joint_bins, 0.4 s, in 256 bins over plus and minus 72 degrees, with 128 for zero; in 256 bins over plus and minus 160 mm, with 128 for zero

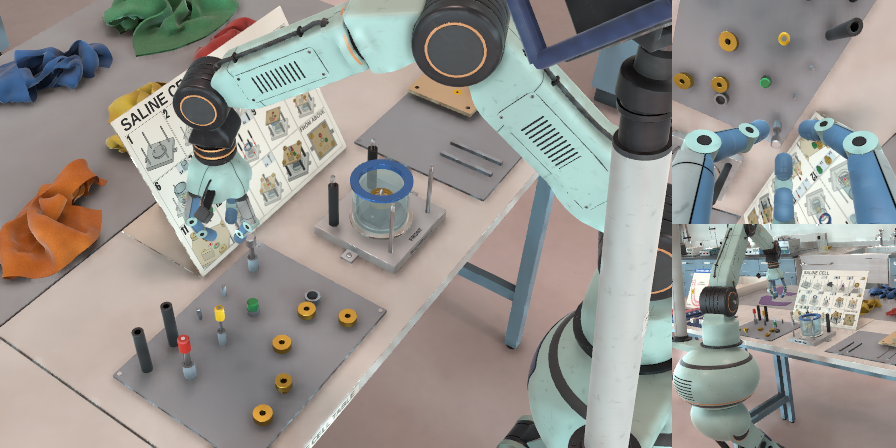R joints -23 32 80 -5 61 26, 515 217 165, 0 -2 -100, 100 -2 0, 32, tips 0 -24 146, 20 12 147, -21 12 147. Torso joints 269. Base. Camera -181 870 1100, 43 -57 -70, -80 -60 -1

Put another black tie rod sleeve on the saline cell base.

116 144 104 127 136 137 57 128 128 128 128 128 128 128 128 128 128 128 128 128
